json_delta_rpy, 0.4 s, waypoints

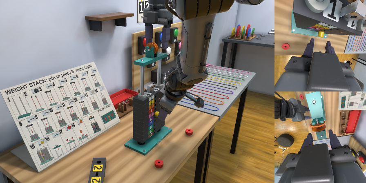R 205 -33 388, 0 0 -100, 100 1 0, 57. L 133 9 150, 42 -33 -84, 1 -93 37, 42. Base. Camera -255 704 577, 55 -74 -40, -80 -60 0

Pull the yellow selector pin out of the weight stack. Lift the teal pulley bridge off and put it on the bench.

{"right": {"position": {"x": 1.2, "y": 1.0, "z": -38.8}}, "left": {"position": {"x": 27.6, "y": -11.0, "z": -28.9}, "rotation": {"roll": -0.4, "pitch": -0.3, "yaw": 0.0}}}
